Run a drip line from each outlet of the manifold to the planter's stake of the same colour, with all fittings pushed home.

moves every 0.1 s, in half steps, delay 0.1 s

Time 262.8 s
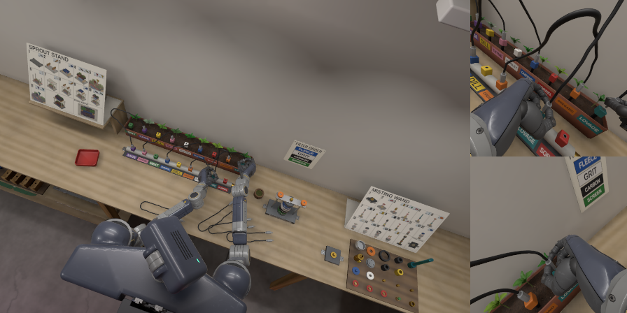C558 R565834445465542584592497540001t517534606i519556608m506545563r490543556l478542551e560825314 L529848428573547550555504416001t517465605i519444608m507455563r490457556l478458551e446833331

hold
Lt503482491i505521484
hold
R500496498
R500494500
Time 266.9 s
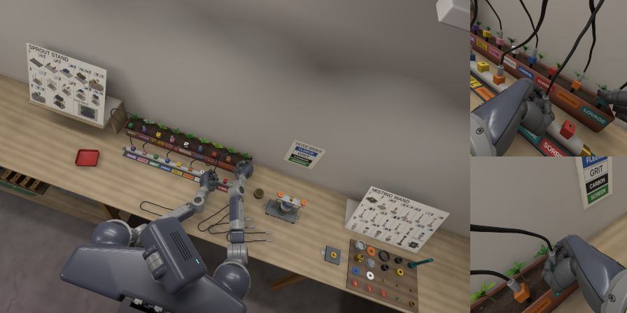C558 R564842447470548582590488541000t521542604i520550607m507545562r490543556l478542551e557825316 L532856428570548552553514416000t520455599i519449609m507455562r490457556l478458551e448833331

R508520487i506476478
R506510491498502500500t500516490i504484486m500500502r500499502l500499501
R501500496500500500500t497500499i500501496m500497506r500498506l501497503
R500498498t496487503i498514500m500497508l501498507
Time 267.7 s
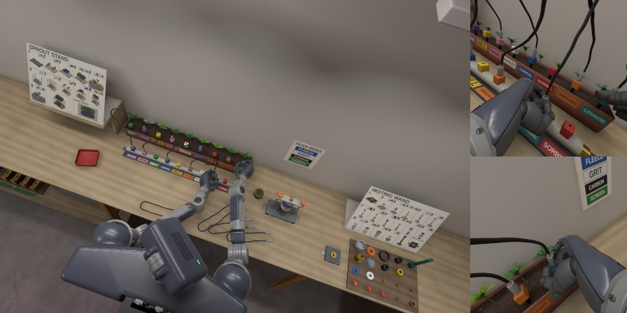C558 R564841446470549582591488541011t518529608i517566607m506543572r490541562l479539558e557825315 L532856428570548552553514416000t520455599i519449609m507454562r490457556l478458551e448833331

Ri500499500m500501504r500500502
Rr500500502
hold
Rm500501501
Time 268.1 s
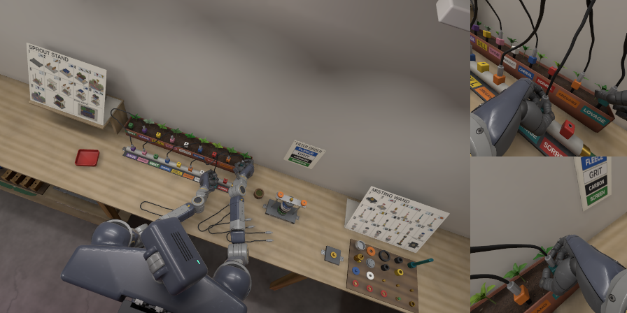C558 R564841446470549582591488541012t517528607i517566607m506544576r490541565l478539560e557825315 L532856428570548552553514416000t520455599i519449609m507454562r490457556l478458551e448833331

R496494499
R497482495498502502500m500501500
R497472493497502504500m500500499
R497468491495502505500
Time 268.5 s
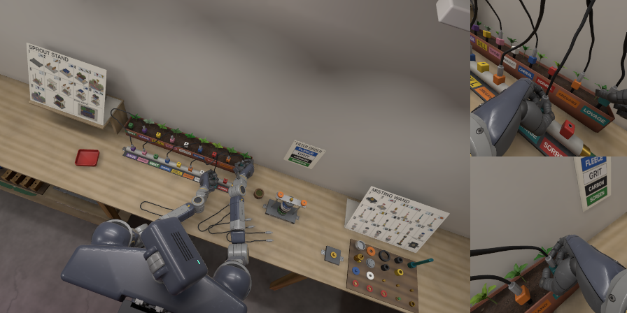C558 R564839446470549582591489540013t517528607i517566607m506544577r490541565l478539560e558825315 L532856428570548552553514416000t520455599i519449609m507455562r490457556l478458551e448833331

R497472491m500499499
Rm500499499
R496498499
Rt500502500i500498500
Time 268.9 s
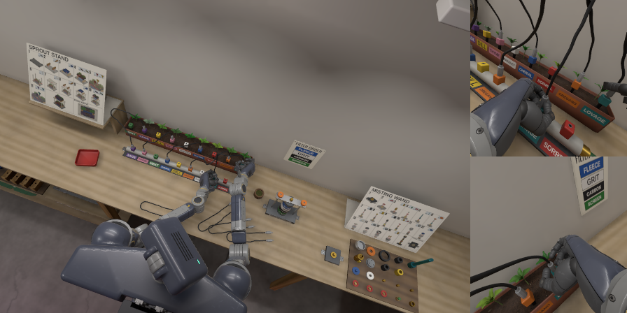C558 R564834444469550581591492540012t517528607i517566607m506544575r490541565l478539560e559825315 L532856428570548552553514416000t520455599i519449609m507455562r490457556l478458551e448833331

Rt500505500i501495501
hold
Ri501495500
Ri500494500
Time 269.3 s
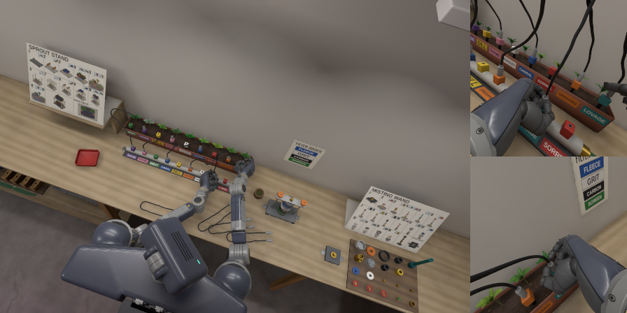C558 R564834444469550581591492540005t518532607i518562608m506543575r490541565l478539560e559825315 L532856428570548552553514416000t520455599i519449609m507455562r490457556l478458551e448833331

Rt500501500i500494500
Rt500502500i500499500
Rt500503500i500501499
Rt500504500
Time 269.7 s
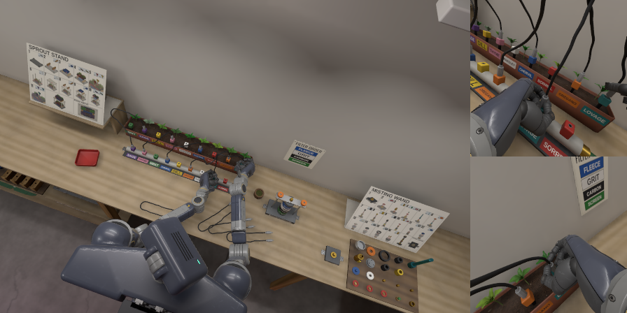C558 R564834444469550581591492540001t517534607i518557609m506543575r490541565l478539560e559825315 L532856428570548552553514416000t520455599i519449609m507455562r490457556l478458551e448833331

hold
Rt500503500
Rt500500499i500497499m500500499l501500499
Rt501502498i501495498m500500497r500500497l501500497
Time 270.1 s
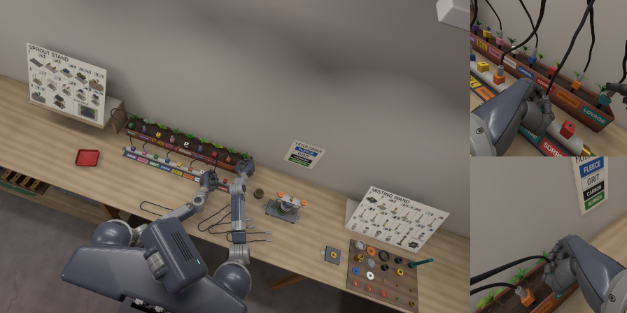C558 R564834444469550581591492540000t518537607i518559608m506543575r490541565l478539560e559825315 L532856428570548552553514416000t520455599i519449609m507454562r490457556l478458551e448833331

hold
Rm500500497r500500497l501500497
R496498499t500503498i500496498m500500497r500500497l501500497
Rt500503498i500496498m500500497
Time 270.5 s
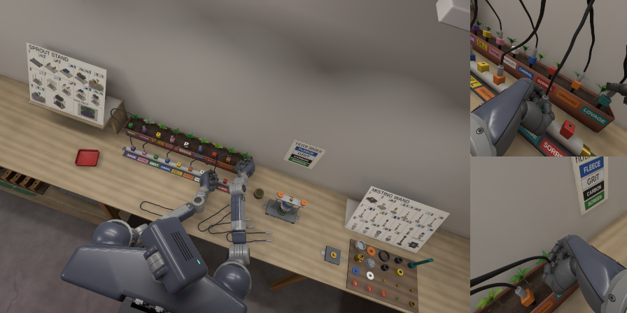C558 R564834444469550581591492540000t518537606i519557608m506543571r490541563l479539557e559825315 L532856428570548552553514416000t520455599i519449609m507455562r490457556l478458551e448833331

Ri501496498m500500497r500500497l500500498
Rt501503499i501496498m500500497l500500498
Rt501504499i501496498m500500497r500501497l500500498
Rm500500497l500501498
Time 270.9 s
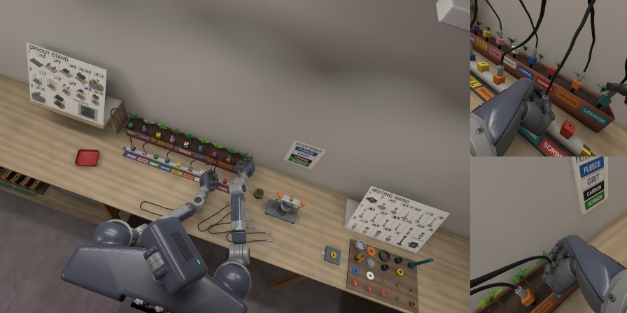C558 R564834444469550581591492540000t518538605i519556607m506544567r490540559l479539554e559825315 L532856428570548552553514416000t520455599i519449609m507455562r490457556l478458551e448833331

Ri500495498m500500497r500501498
Rm500501498r500501499l500501499
Ri501495498m500501498l500501499
R496500501i501496498m500501499r499501499
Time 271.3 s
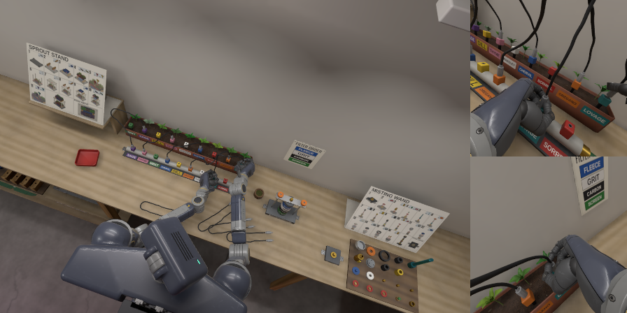C558 R564834444469550581591492540000t518538606i519555608m506544564r490542557l479540552e559825315 L532856428570548552553514416000t520455599i519449609m507455562r490457556l478458551e448833331

hold
hold
R502500500m500500501
R506502503t501506498i501494497r500500501
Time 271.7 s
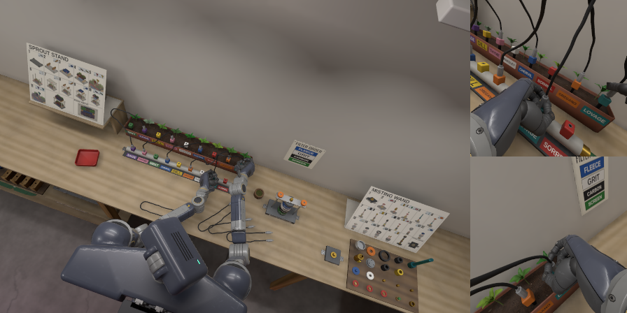C558 R564834444469550581591492540000t518538606i519555608m506545563r490542556l478541551e559825315 L532856428570548552553514416000t520455599i519449609m507455562r490457556l478458551e448833331

R506510503t501507497i501493496r500501500
R502518500i501493496
R498528498t501509495i502491495m500500499
R498538498t501510495i502490495l500501500
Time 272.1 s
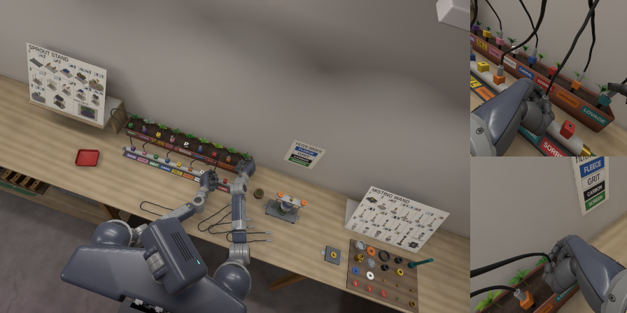C558 R565835445469549581591491540000t518539605i519555607m506545564r490543556l478541551e559825315 L532856428570548552553514416000t520455599i519449609m507454562r490457556l478458551e448833331

R498546500496502501500t500512494i501489494
R500548500t499510496i499489493
R500548498t499511495i500487493
Rt500512494i502487493
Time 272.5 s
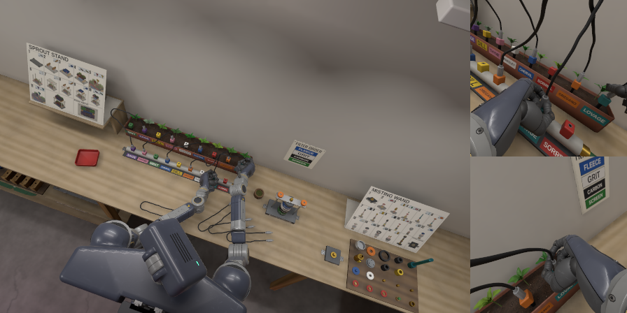C558 R564838446469549581591491540000t520543604i520552606m506545563r490543556l478542551e558825316 L532856428571548552553514416000t520455599i519449609m507455562r490457556l478458551e448833331

R508520491t500514491i503486490
Ri503486490
R508512489t500515491i503485490
R505510493t500513492i503487491m500500501
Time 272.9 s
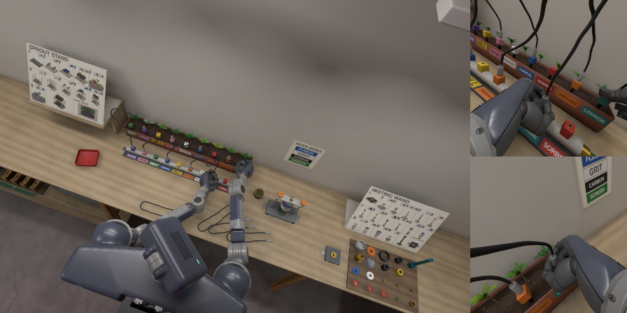C558 R564841446469550581591492540000t520543605i519552607m506545563r490543556l478542551e557825316 L532856428570548552553514416000t520455599i519449609m507455562r490457556l478458551e448833331

R498504498t499504497i501497496m500499504r500499502l500499501e506496501
R496500499500500500500t498491501i499509499m500501507r500499505l501498504
R498498500t498485503i498514501m500499506r500498505l501498505
Ri498513501m500500506
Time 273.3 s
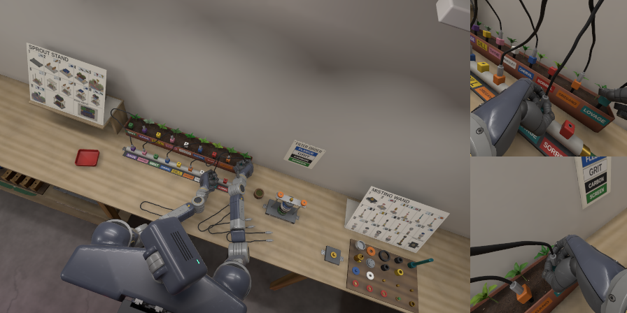C558 R563841446469550581591492540000t519538605i519557607m506545566r490542560l478540554e558824316 L532856428570548552553514416000t520455599i519449609m507454562r490457556l478458551e448833331

R498496500t499493501i498509500m500500505r500500502
R496494499i499502500m500500505r500500502l500500502
Rt500499499i500499500m500500503r500500502
Rm500500503r500500502l500500502
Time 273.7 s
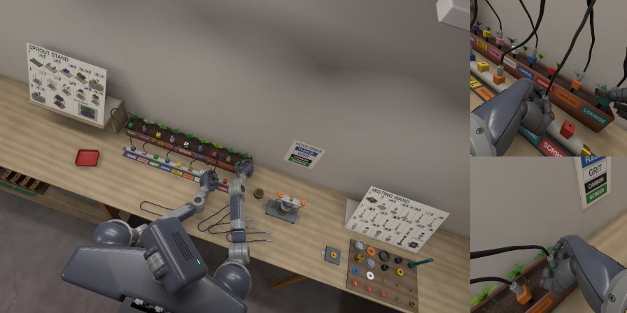C558 R564840446469550581591492540013t517528607i517568608m506544573r490541563l478540557e558824316 L532856428570548552553514416000t520455599i519449609m507454562r490457556l478458551e448833331

R496498501r500500502
Rl501500501
Rm499500501r500499501
Rr500499501l501499501
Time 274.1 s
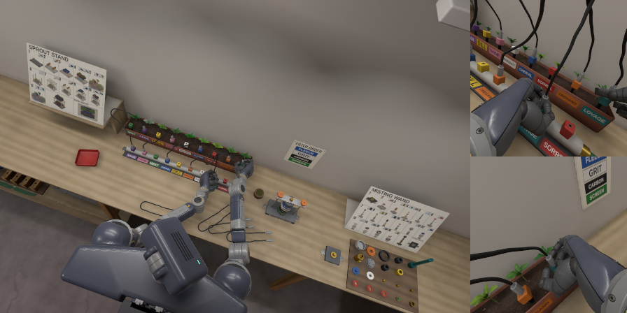C558 R564840446469550581591492540013t518528606i517566608m507544575r490541565l478540559e558824316 L532856428570548552553514416000t520455599i519449609m507454562r490457556l478458551e448833331

R498496500498500500500
R498484498496502499500
R500474498494502501500
R501472496494500501500m500500499
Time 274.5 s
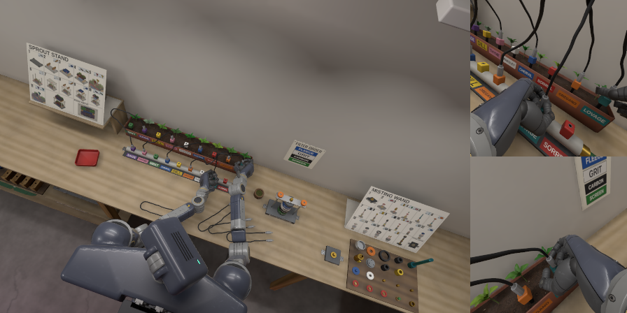C558 R564838446469551580592493539012t518527606i517566608m506544575r490540566l479539560e559824317 L532856428570548552553514416000t520455599i519449609m507454562r490457556l478458551e448833331

R499476496494500499500
R498486498
hold
R498500500
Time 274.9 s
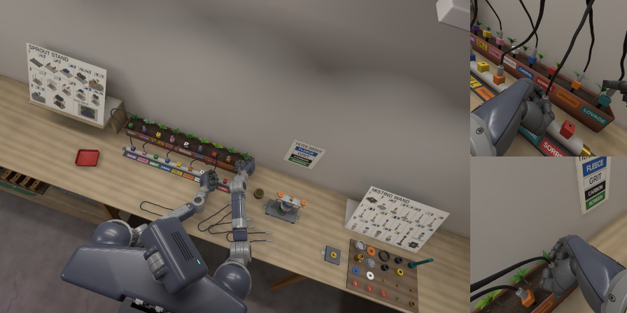C558 R564834445469554578592494540012t518527606i517566608m506544574r490540566l479539560e560823317 L532856428570548552553514416000t520455599i519449609m507454562r490457556l478458551e448833331

Rt500505500i501495500
hold
Ri500495500
Rt500502500i500495500
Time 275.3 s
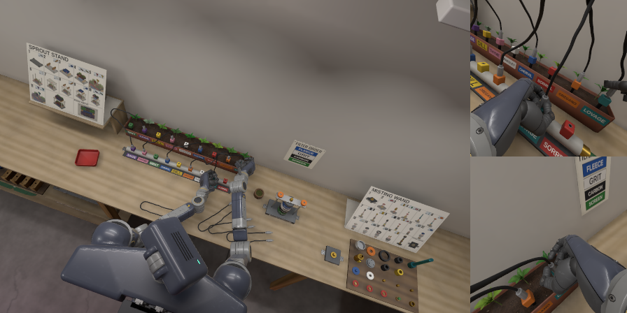C558 R564834445470554578592494540006t518532607i518561608m506543574r490540566l479539560e560823317 L532856428570548552553514416000t520455599i519449609m507454562r490457556l478458551e448833331

Ri500495500
Rt500502500i501494500
Rt500503500i501494500
Rt500504500i501494499
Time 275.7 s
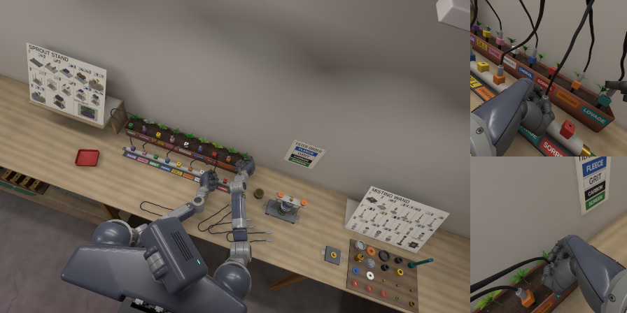C558 R564834445470554578592494540001t517534607i519556609m506543574r490540566l479539560e560823317 L532856428570548552553514416000t520455599i519449609m507454562r490457556l478458551e448833331

hold
Rt500500499i500497498
Rt501503498i501495497m500500498r500500498l500501498
Rt501506496i502492495m501500497r500500497l501500497
Rt501507496m501500497r500500497l501500497
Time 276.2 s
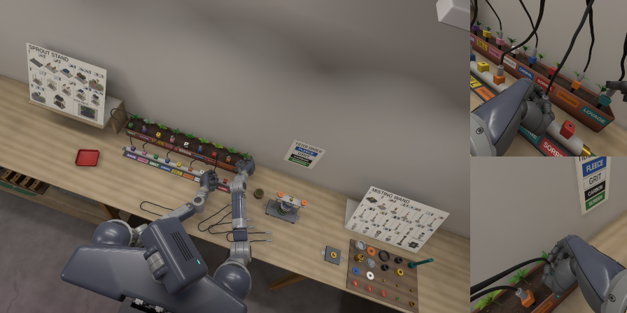C558 R564834445470554578592494540000t518535606i519553608m506543573r490540565l479539559e560823317 L532856428570548552553514416000t520455599i519449609m507454562r490457556l478458551e448833331

Ri500492496m500500497r500500497l501500497
Rt500505498i499495497m500500497r500500497
Rt500504499i500496498m500500497r500500497l500500498
Rm500500497r500500497l500500498
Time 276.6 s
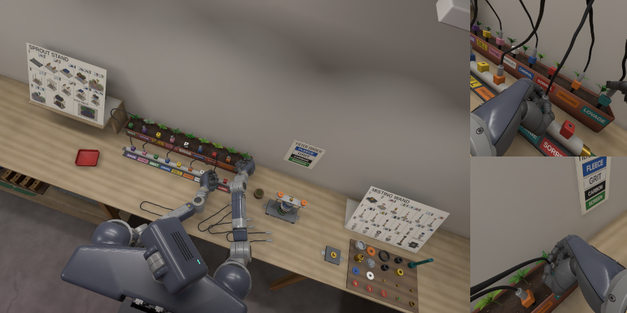C558 R564834445470554578592494540000t517536606i519552608m506543569r490540561l479539555e560823317 L532856428570548552553514416000t520455599i519449609m507454562r490457556l478458551e448833331

Rm500500497l500501498
Ri501495497m500500497r500501498
Rt501506498i501494497m500501498l500501499
R502500498t501508496i501492495m500501498r500501499l500501499
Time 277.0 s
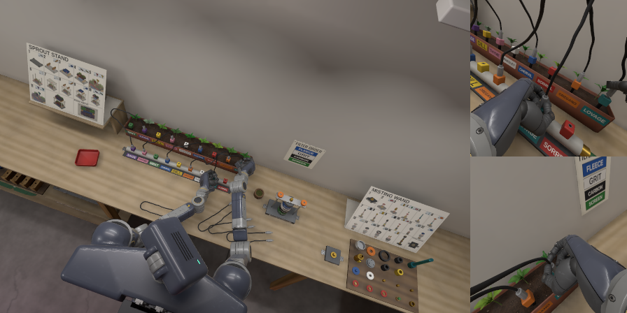C558 R564834445470554578592494540000t517536606i520552608m507544566r490540559l479540553e560823317 L532856428570548552553514416000t520455599i519449609m507454562r490457556l478458551e448833331

R505502497i501491495r500501499l500501499
R503510496t501508496m500501499r500501499l500501499
R498522498
R498532500t501510495i502490494m500500499r499501499
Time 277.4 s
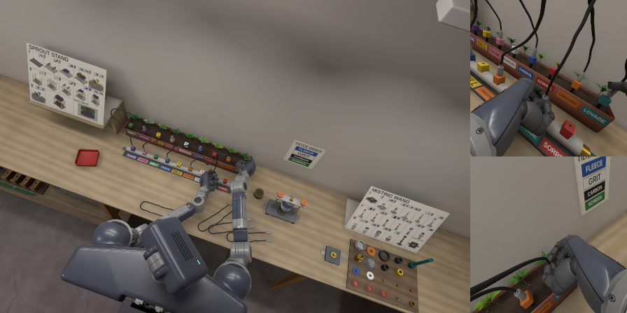C558 R565834445469554579592494540000t518536606i519551608m507545564r490541557l478541552e560823317 L532856428570548552553514416000t520455599i519449609m507454562r490457556l478458551e448833331

R498540498t501512494i502489493
R500550498t501514493i502487492r500501499
R499556496t501515493i503486492r500501499
R499556496t502517492i503485491
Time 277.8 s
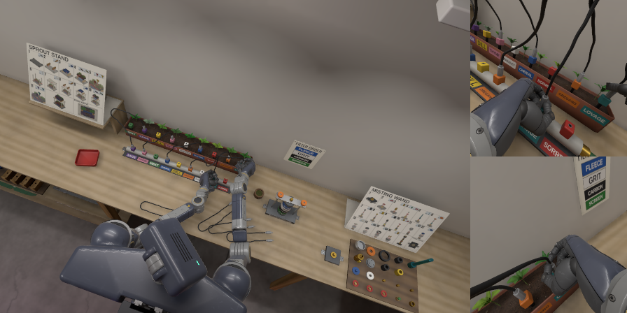C558 R565835445469552580591493540000t518536604i520551606m507545563r490542556l478542551e560823317 L532856428571548552553514416000t520455599i519449609m507454563r490457556l478458551e448833332

hold
Rt501516493
hold
hold
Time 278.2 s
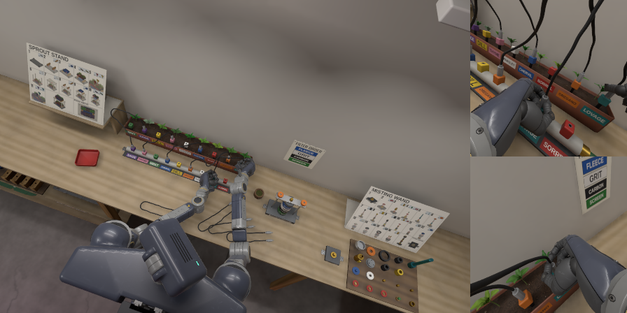C558 R565836446469552580591492540000t519537603i520551605m507545563r490543556l478542551e559823317 L532856428571548552553514416000t520455599i519449609m507455562r490457556l478458551e448833332

R497518493496502501500
R496496497500500500500
R496492499
hold
